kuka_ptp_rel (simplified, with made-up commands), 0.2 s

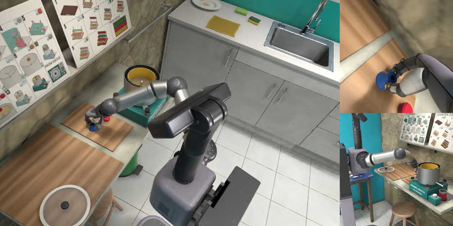R joints 111 36 52 96 -111 -40 63, 582 -90 37, 0 0 -100, 98 19 0, 17, tips 13 24 105, 20 55 105, 6 51 106, -8 34 53. Torso joints 753. Base. Camera -54 388 1020, 31 -60 -74, -79 -60 16

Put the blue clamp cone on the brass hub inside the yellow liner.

PTP_REL {A1 2.17, A2 1.57, A3 -0.01, A4 1.11, A5 2.33, A6 -0.75, A7 -2.37}
GRIP(2.4)
